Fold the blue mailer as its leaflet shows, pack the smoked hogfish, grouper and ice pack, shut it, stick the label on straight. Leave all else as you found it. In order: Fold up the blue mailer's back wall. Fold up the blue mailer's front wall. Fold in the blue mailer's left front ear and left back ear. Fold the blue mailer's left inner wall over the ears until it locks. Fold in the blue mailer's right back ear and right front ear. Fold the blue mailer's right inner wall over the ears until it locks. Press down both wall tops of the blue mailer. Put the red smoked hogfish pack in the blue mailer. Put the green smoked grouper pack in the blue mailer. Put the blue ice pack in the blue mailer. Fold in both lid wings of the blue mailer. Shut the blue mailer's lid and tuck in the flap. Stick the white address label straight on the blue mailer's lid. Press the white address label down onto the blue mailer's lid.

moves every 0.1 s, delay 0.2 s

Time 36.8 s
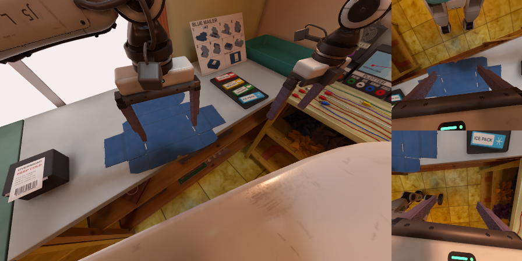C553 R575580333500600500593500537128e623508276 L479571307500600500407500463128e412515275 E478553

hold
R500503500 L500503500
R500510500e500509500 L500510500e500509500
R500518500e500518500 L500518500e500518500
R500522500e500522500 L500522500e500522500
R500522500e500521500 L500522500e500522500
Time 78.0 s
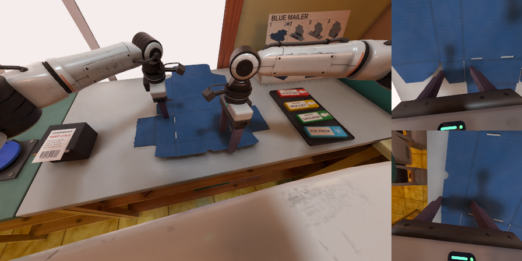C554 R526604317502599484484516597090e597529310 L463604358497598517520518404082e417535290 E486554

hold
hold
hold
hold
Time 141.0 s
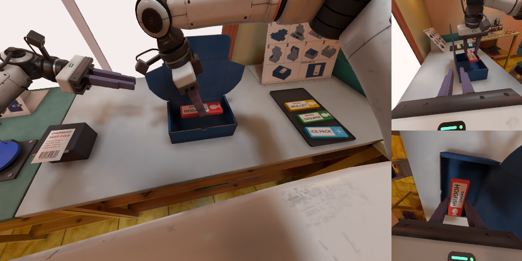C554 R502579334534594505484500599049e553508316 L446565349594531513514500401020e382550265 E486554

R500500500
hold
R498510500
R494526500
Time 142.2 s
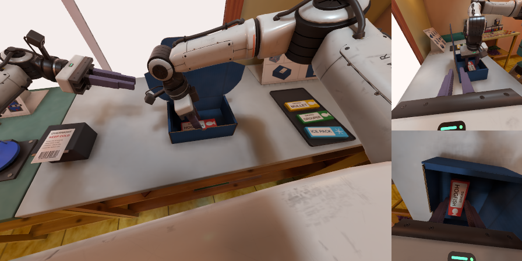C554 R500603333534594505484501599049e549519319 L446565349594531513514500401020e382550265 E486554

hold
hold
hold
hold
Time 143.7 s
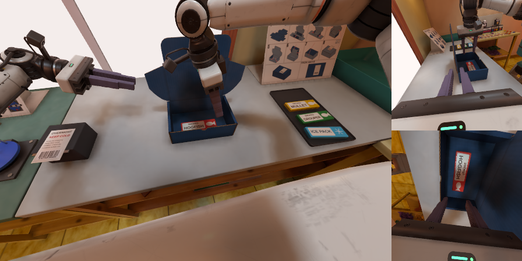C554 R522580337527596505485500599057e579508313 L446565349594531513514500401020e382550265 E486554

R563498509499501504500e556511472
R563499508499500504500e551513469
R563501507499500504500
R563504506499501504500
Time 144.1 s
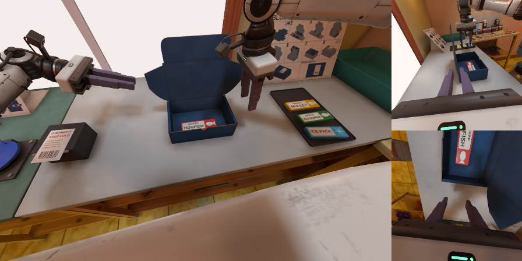C554 R550578340520598503486500599057e605513300 L446565349594531513513500401020e382550265 E486554

R563507505499501504500
R563509504500501504500
R563510504500501504500
R562511504499501504500
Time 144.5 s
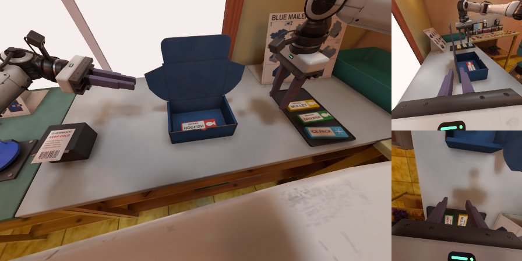C554 R578580343513599501487500599057e621522284 L446565349594531513514500401020e382550265 E486554

R562512504499501504500
R560517504500500504500
R556521504500500504500
R545521503500500503500
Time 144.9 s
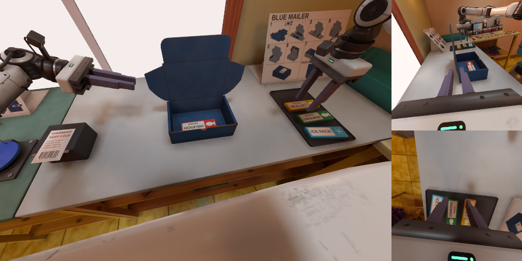C554 R605586344505600500488500599057e628529273 L446565349594531513514500401020e382550265 E486554

R531516502500500502500
R515509501
R504503501
hold
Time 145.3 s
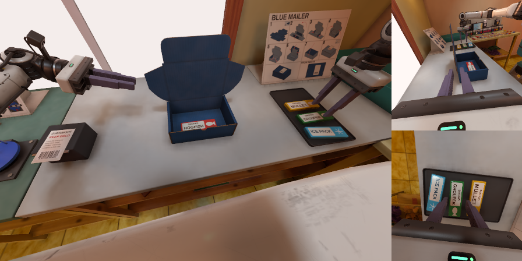C554 R623594345500600500488500599057e629531270 L446565349594531513514500401020e382550265 E486554

hold
hold
hold
hold
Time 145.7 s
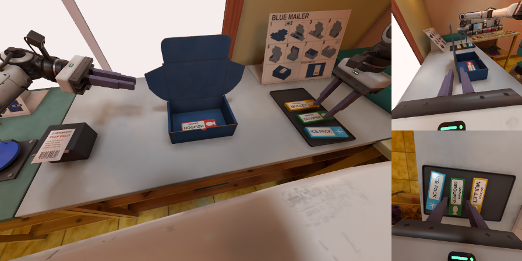C554 R623594345500600500488500599057e629531270 L446565349594531513514500401020e382550265 E486554

R499499501
hold
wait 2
R499512498500496500500
R499523496500493500497
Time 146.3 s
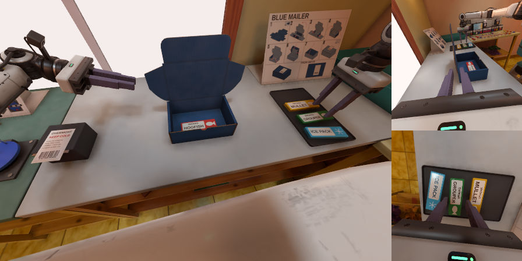C554 R623594345501600500488500599057e629531271 L446565349594531513514500401020e382550265 E486554

R500524497500495500500
R500518499
R499510500500499501497
hold
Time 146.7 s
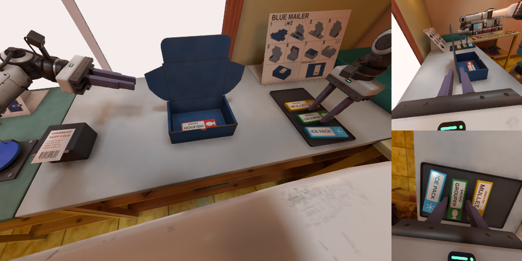C554 R623602344501600500481500598054e629532270 L446565349594531513514500401020e382550265 E486554

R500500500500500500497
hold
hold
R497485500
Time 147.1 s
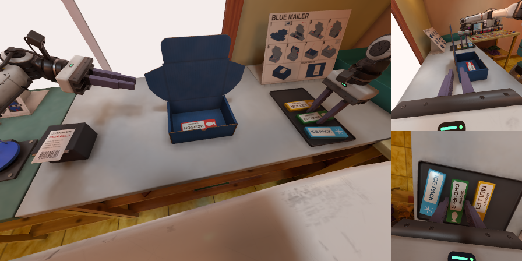C554 R622604344500600500481500598049e629532270 L446565349594531513514500401020e382550265 E486554

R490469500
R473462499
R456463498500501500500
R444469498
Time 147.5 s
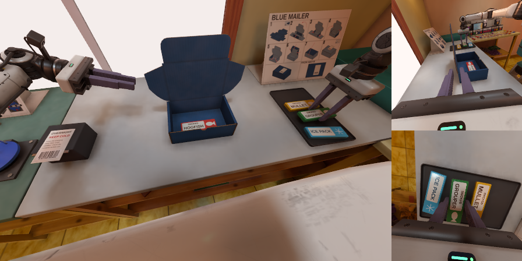C554 R619595344500600500481500598050e629531270 L446565349594531513514500401020e382550265 E486554

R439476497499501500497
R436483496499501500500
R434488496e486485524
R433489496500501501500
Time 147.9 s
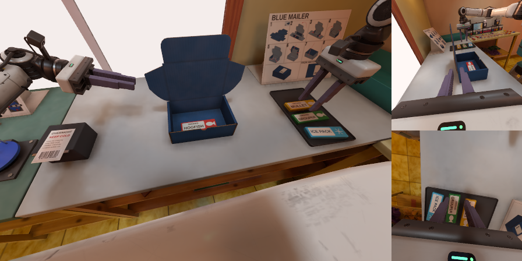C554 R594582343501600500483500598048e625528278 L446565349594531513514500401020e382550265 E486554

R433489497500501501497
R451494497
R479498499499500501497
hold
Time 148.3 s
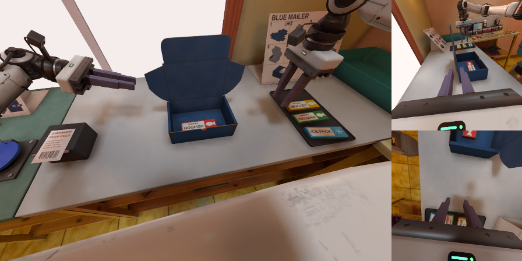C554 R566578342501600500483500599042e617522290 L446565349594531513514500401020e382550265 E486554

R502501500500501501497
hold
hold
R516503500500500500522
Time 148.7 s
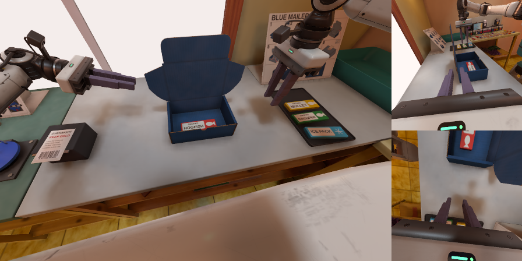C554 R563578342500600500484500599036e617522290 L446565349594531513514500401020e382550265 E486554

R534507501
R549510502
R558512502
R562513502
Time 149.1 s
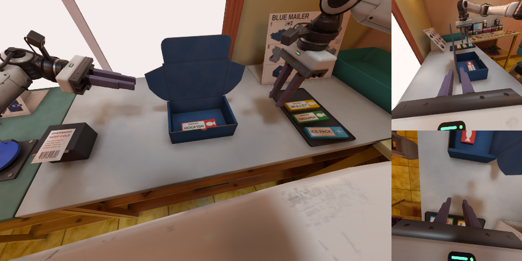C554 R573580342500600500484500599038e622525284 L446565349594531513514500401020e382550265 E486554

R562513502
R560516503
R556521504
R544521505
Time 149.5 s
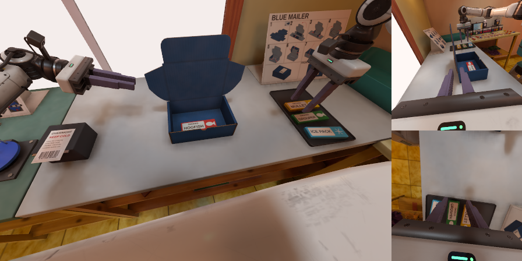C554 R600585343500600500484500599058e628530273 L446565349594531513514500401020e382550265 E486554

R530518505
R515511503
hold
R500500500
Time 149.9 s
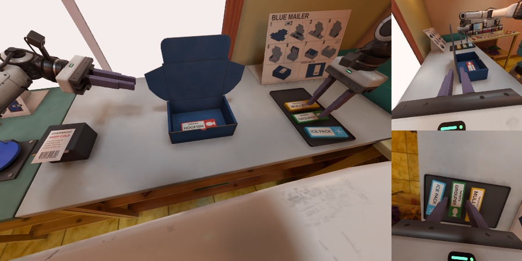C554 R617594344500600499484500599058e629532270 L446565349594531513514500401020e382550265 E486554

hold
hold
hold
hold
hold
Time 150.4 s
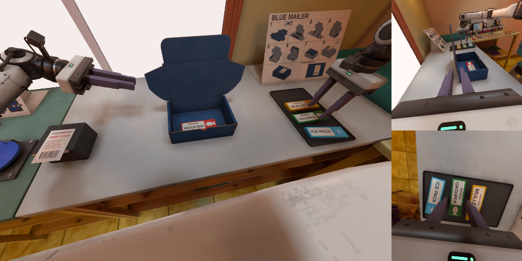C554 R618594344500600500484500599058e629532270 L446565349594531513514500401020e382550265 E486554

hold
R499513500500499500500
R499525500500498500497
R500525499
R500518500
R500509500
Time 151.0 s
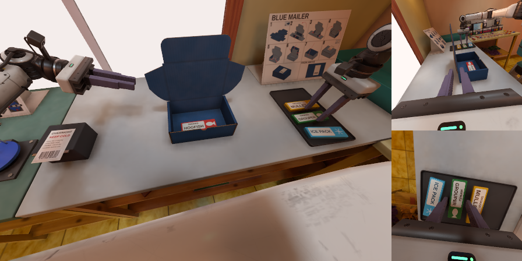C554 R617601344500600500483501598058e629533270 L446565349594531513514500401020e382550265 E486554

R500503500
R500500500500500500497
hold
R500500500500500500497
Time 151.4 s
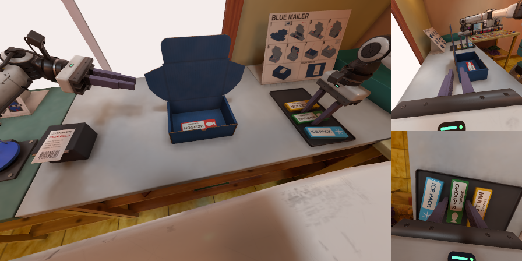C554 R617605344500600500483500598052e629533270 L446565349594531513514500401020e382550265 E486554

hold
R500500500500500500497
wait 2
R496485500500500500496
R490471499500500500509
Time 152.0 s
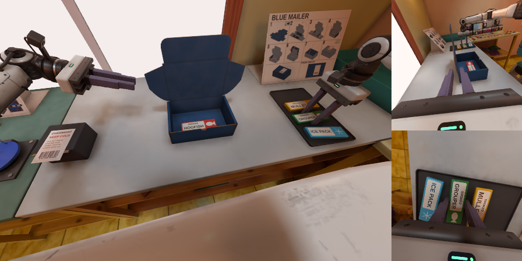C554 R617604344500600500483500598049e629533270 L446565349594531513514500401020e382550265 E486554

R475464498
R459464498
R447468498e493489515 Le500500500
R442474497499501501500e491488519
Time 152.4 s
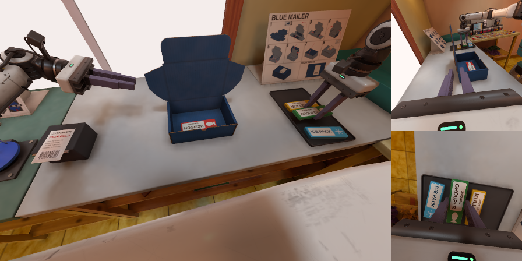C554 R609592344500600500483500598049e628531272 L446565349594531513514500401020e382550265 E486554

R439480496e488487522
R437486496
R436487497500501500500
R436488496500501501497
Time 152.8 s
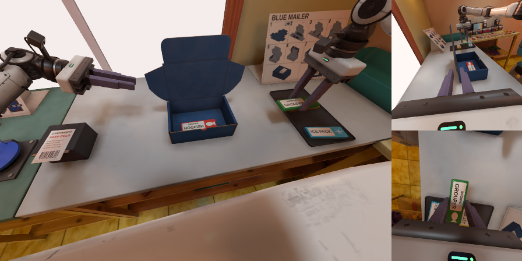C554 R584582342500600500484500599050e623526282 L446565349594531513514500401020e382550265 E486554

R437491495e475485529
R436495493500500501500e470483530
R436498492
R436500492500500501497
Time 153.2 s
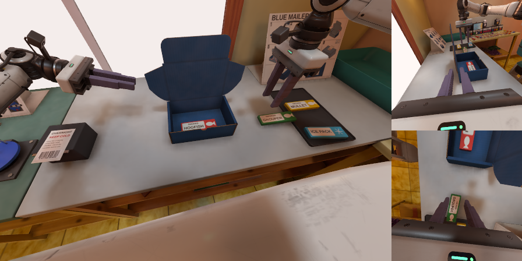C554 R556577341501600500485500599047e611519296 L446565349594531513514500401020e382550265 E486554

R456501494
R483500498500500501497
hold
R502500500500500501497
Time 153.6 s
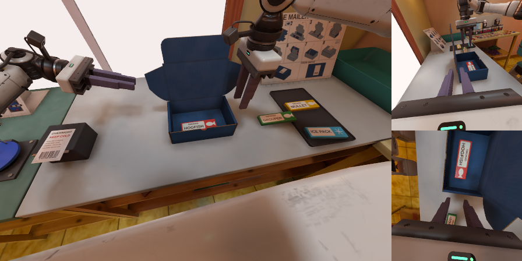C554 R533577338501600500484500599039e600516304 L446565349594531513514500401020e382550265 E486554

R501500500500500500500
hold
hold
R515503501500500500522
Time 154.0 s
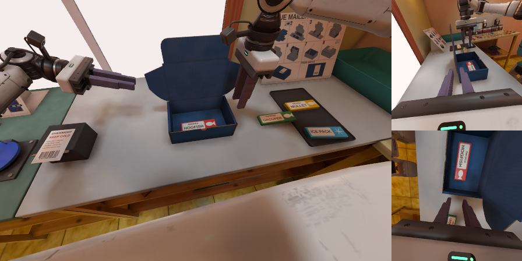C554 R533577338500600500484500599036e600516304 L446565349594531513514500401020e382550265 E486554

R531506503500501500500
R546509504
R554511505500501500500
R557512506500502500500
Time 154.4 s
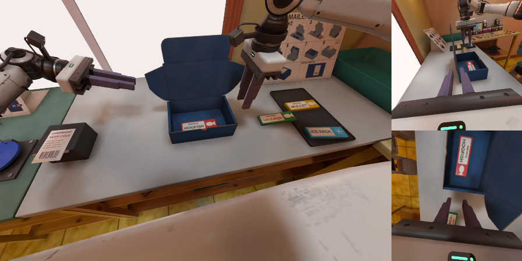C554 R542579339500600500485500599040e608520299 L446565349594531513514500401020e382550265 E486554

R557513505
R553520505500501499500e522509472
R547527506500502499500
R534526506
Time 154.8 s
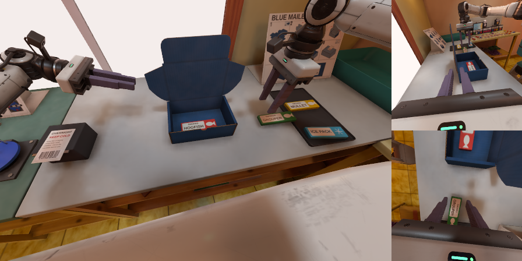C554 R567584341499600500487500599058e620526286 L446565349594531513514500401020e382550265 E486554

R523523504
R511513502
hold
R500499500
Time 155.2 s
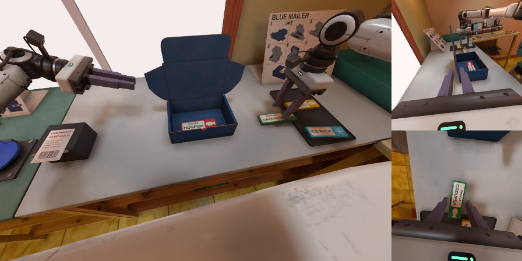C554 R581595343500600499489501599058e624529281 L446565349594531513514500401020e382550265 E486554

hold
R500502500
R501512501501501497500
R503523501501501494497
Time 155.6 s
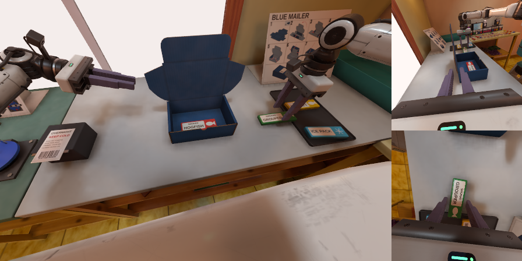C554 R581595343500600500489500599058e624529281 L446565349594531513514500401020e382550265 E486554

R502524500500500495500
R501518500
R500510500
R500503500500500500497
